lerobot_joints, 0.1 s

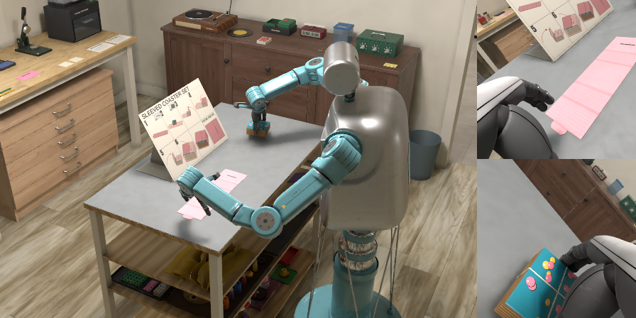R joints 94 60 -105 90 57 -93 128, 501 -481 52, 0 0 -100, -4 -100 0, 83, tips 15 -1 124, 21 96 125, 4 97 125. L joints 53 36 -27 82 75 -83 -12, 553 221 93, -25 -23 -94, -76 64 5, 96, tips 15 18 120, 21 -112 121, 4 -112 122. Torso joints 267. Base. Camera -29 1857 1297, 22 -83 -51, -97 -25 -1
{"right_j1.pos": 93.6, "right_j2.pos": 59.8, "right_j3.pos": -104.6, "right_j4.pos": 90.2, "right_j5.pos": 57.0, "right_j6.pos": -92.7, "right_j7.pos": 128.3, "right_grip.pos": 86, "right_thumb_x.pos": 15.1, "right_thumb_y.pos": -1.2, "right_thumb_z.pos": 124.0, "right_index_x.pos": 21.3, "right_index_y.pos": 96.1, "right_index_z.pos": 125.1, "right_middle_x.pos": 4.0, "right_middle_y.pos": 96.9, "right_middle_z.pos": 125.1, "left_j1.pos": 52.5, "left_j2.pos": 35.5, "left_j3.pos": -26.6, "left_j4.pos": 82.3, "left_j5.pos": 74.9, "left_j6.pos": -82.7, "left_j7.pos": -12.3, "left_grip.pos": 100, "left_thumb_x.pos": 15.0, "left_thumb_y.pos": 17.9, "left_thumb_z.pos": 120.0, "left_index_x.pos": 21.1, "left_index_y.pos": -111.6, "left_index_z.pos": 120.8, "left_middle_x.pos": 4.3, "left_middle_y.pos": -112.1, "left_middle_z.pos": 122.4, "t1.pos": 267.4, "forward.pos": 0.0, "left.pos": 0.0, "turn_left.pos": 0.0}

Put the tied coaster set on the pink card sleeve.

{"right_j1.pos": 96.4, "right_j2.pos": 59.9, "right_j3.pos": -106.8, "right_j4.pos": 98.0, "right_j5.pos": 54.3, "right_j6.pos": -91.3, "right_j7.pos": 124.4, "right_grip.pos": 71, "right_thumb_x.pos": 16.2, "right_thumb_y.pos": 21.3, "right_thumb_z.pos": 124.0, "right_index_x.pos": 21.0, "right_index_y.pos": 81.2, "right_index_z.pos": 126.2, "right_middle_x.pos": 4.0, "right_middle_y.pos": 89.1, "right_middle_z.pos": 125.2, "left_j1.pos": 52.4, "left_j2.pos": 35.5, "left_j3.pos": -26.6, "left_j4.pos": 82.2, "left_j5.pos": 74.9, "left_j6.pos": -82.6, "left_j7.pos": -12.4, "left_grip.pos": 100, "left_thumb_x.pos": 15.0, "left_thumb_y.pos": 18.0, "left_thumb_z.pos": 120.0, "left_index_x.pos": 21.0, "left_index_y.pos": -112.2, "left_index_z.pos": 120.8, "left_middle_x.pos": 3.9, "left_middle_y.pos": -112.4, "left_middle_z.pos": 122.1, "t1.pos": 268.1, "forward.pos": 0.0, "left.pos": -0.2, "turn_left.pos": 0.0}
